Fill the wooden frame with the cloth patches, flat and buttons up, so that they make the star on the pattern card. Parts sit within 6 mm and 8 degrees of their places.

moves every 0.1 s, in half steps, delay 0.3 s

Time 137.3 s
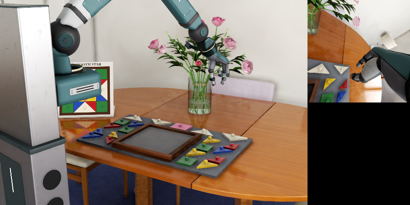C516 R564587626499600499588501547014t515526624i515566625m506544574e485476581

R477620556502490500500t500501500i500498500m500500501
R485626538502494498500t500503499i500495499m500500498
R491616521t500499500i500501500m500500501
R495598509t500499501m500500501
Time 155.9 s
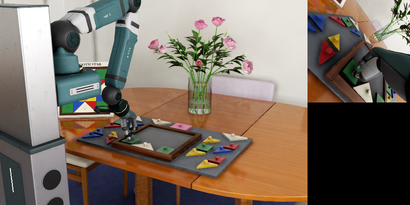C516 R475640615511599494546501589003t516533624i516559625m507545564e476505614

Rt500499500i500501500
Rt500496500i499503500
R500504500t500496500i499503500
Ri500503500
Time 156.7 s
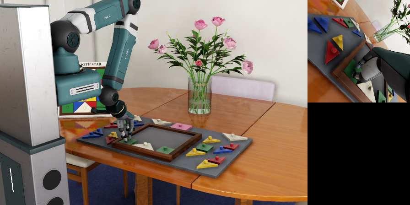C516 R472640614510599494547500588009t515530624i515562625m507545564e476506615

R523462549497488494500m500501504
R537472582497482490500t500499500i500501500m499499507
R548482604496478488500m499500504
R552490612496478488500
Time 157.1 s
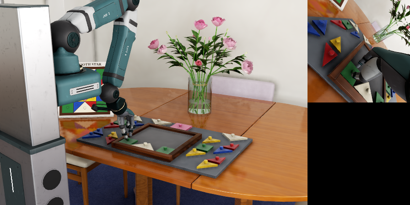C516 R474635617511599494545500589010t515530624i515565625m507545565e473498613

R552496614496478488500m500500502
R552498614496478488500m500500502
R552500614496480486500m500500502
R552502614498480486500m500500502
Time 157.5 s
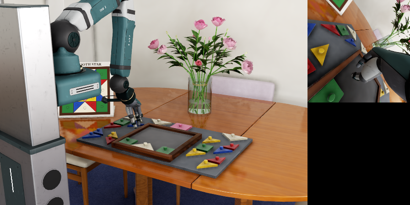C516 R484631638520598494531499595011t515529624i515565625m506544570e469492613

R550506612498480486500
R547510609498482488500
R541514593498486488500m500500501
R532518574499488490500
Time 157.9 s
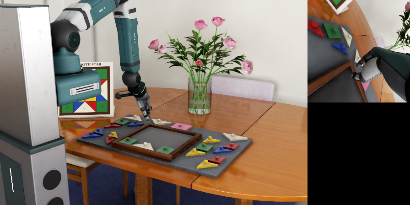C516 R496631661530595495516500599011t515529624i515565625m506544573e467497617

R520524546
R509526521502496498500
R501520506
hold
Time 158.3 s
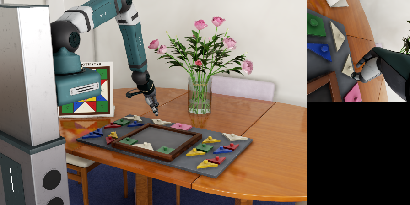C516 R504634679537593496506501600011t515529624i515565625m506544574e468506620

hold
R500502498500500500500
R500504498
R500516498
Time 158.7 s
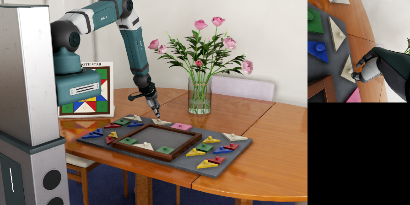C516 R505637681538592497505501600011t515529624i515565625m506544574e468508621

R500528500
R500532500
R500528500t500503500i500495500
R498518498
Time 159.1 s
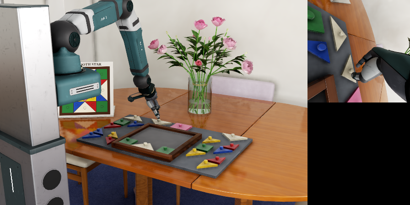C516 R505639681538592497505501600011t515529624i515565625m506544574e468510621

Rt500503501i500495500
R500504500t500503501i501495500
Rt500504500i501494500
Rt500505500i501494500
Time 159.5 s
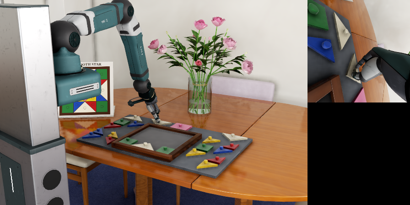C516 R505643681538592497505501600006t515531624i515561626m506544574e469514622

Rt500501500
R500500498t500505498i501495498
R501480496t500508497i501492497m500500497
R504454487502504502500i500494498
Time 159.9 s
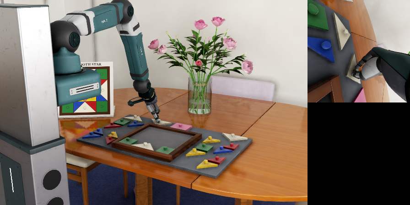C516 R505643681538592497505501600003t515533625i516558627m506544574e469514622

R510438456505518509500t500505499i500496499m500500497
R518438421508534517500m500500497
R526450396509544523500i501495498m500500497
R530464381511552525500t501505499
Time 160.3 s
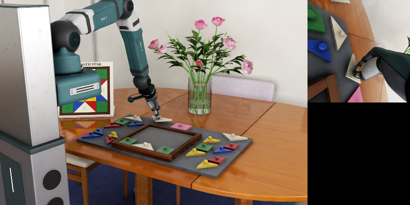C516 R505635677536593497510499599002t515534624i516558626m506544571e469505619

R531474375513556524500t501506498i501495498
R531480373513556524500t501507498i501494498m500500498
R531486371515558524500
R533490370515560522500t501507498i501493498m500500498
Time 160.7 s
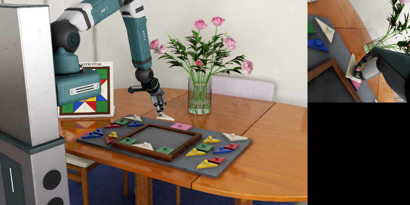C516 R509626654518598496544495590002t515533625i516557626m506544568e475492609

R533496370517562522500m500500498
R531502371517562520500
R528514379517560518500
R524528394514552514500
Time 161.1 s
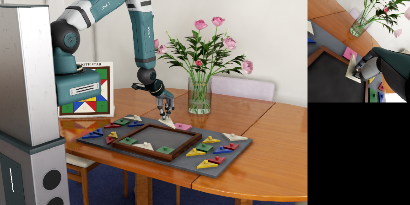C516 R514623629502600504578496562002t515534624i516558626m506544566e483486596

R517544429509534509500
R511552464506520503500
R511544492510518503500i501494498
R511532505519526506500t501504499i500496499
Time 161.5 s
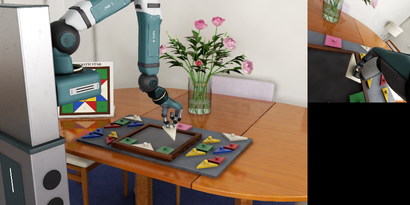C516 R518628609495599515595501531002t515534624i516558626m506544565e492489587

R511524509523530507500m500500501
R511524507525530505500m500500502
R511524505525528503500i501495498
R508524503522524501500
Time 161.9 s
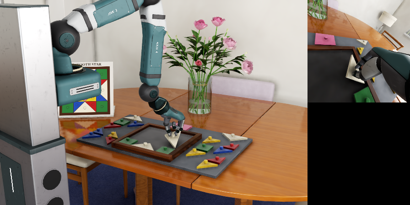C516 R520635610495596528599501514002t515534624i516558626m506544565e496498588

R508520501520520499500
R508516501518516500500
R504512499510510501500
R502508500504504499500
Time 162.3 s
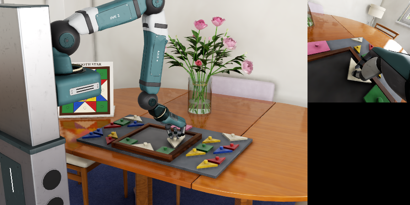C516 R522639611500590544600502497002t515534624i516557625m506544567e498506589

hold
hold
hold
R499498496504504499500
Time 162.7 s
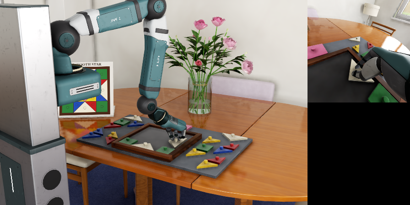C516 R523640611502588548600502492002t515534624i516557625m506544567e499508589

R501496490508508499500
R504500485504508499500
R506506483498504502500
R506506485
R504504487496500501500i500497499m500500501
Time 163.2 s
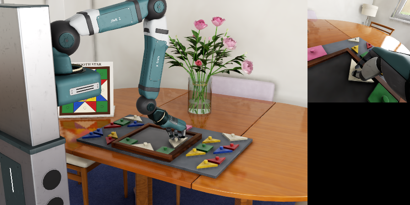C516 R523639610504586550599502489002t515534624i516557625m506544567e500509588

R503504492t500501500i500499500m500500501
Rt500499500i500501500m500500499
R502504500t500497500i500503500m500500499
R502504500t500495500i500505500
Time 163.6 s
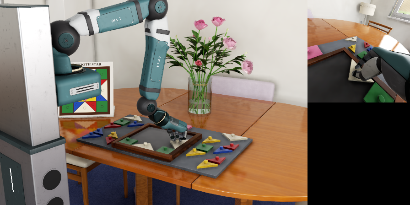C516 R524640607504587548599502488002t516534624i516557625m506544568e501508586

Rt499495500i499507500m500499503
Rm500499505
Rt500499500
R502496500t500501500m500499503
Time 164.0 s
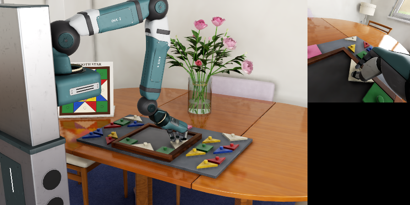C516 R524640607504588548599502488007t516530625i516560625m507544567e501508586

R508476503m500500502
R528460510498500500500m500500502
R564462524496498501500
R598474535496498499500
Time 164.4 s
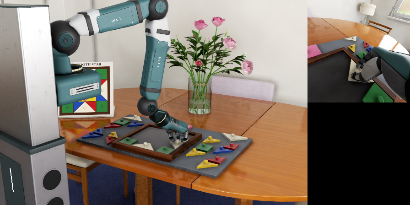C516 R525639607504588548599502488011t515528625i515565625m507543572e500506586

R617484543496498499500
R623492544494498499500
R625496544494498501500
R625500542494498499500
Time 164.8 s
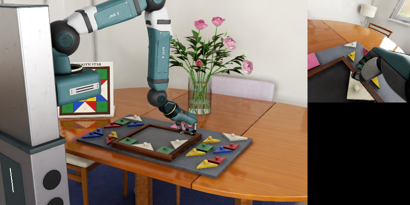C516 R539632613504589546599502489011t515528625i515565625m507543574e499500584

R623504542494496499500
R616508539494496499500
R601514533
R580522523498498498500
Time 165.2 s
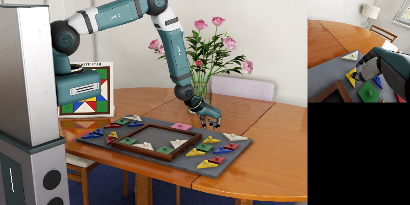C516 R565631622503590542600501491011t515528625i515565625m507543574e502507584

R548528512
R521528503
hold
R502508498
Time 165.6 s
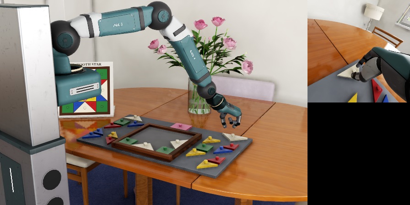C516 R584634629502592540600501493011t515528625i515565625m507543574e504520584

hold
hold
R500516498500500500500
R500530498
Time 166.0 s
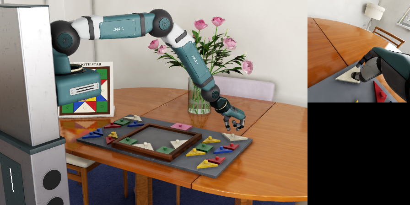C516 R585637629502592540600501493011t515528625i515565625m507543574e505523584

R500536500
R502528502t500506500i500495500
R500518500
Rt500506500i500495500
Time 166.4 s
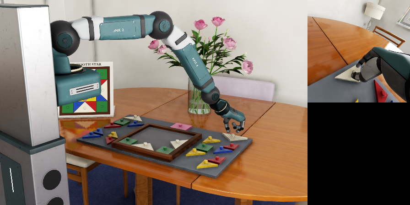C516 R585640628502592540600501493011t515528625i515565625m507543574e505527584

Rt500506500i501495500
Rt500501499i501495500
Rt500505498i501497499
Rt500508497i501494497m500500497
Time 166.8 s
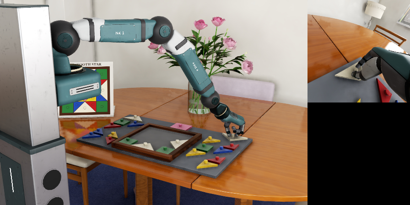C516 R585643629502592540600501493004t516533625i515561626m507543574e505528584

R500504500t500506498i500497498
Rt500505499i500497499m500500497
R498490500t500504499m500500497
R496468501498498500500
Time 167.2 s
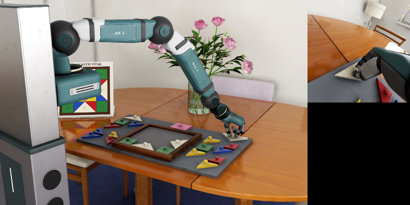C516 R585643628502592540600501493002t516534624i516560625m507543572e505529584

R476448501496492499500
R440440502490484497500
R408448504485474496500
R388462507481468494500
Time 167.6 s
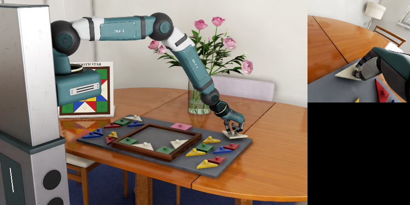C516 R583637628502592538600500495002t516534624i516560625m507543569e504521584

R378474508479464495500i501495499m500500499
R374480507479462495500t500505499
R372486507481462493500t500506498i501494498m500501498
R370490510481460493500t501507498i501493498m500501498
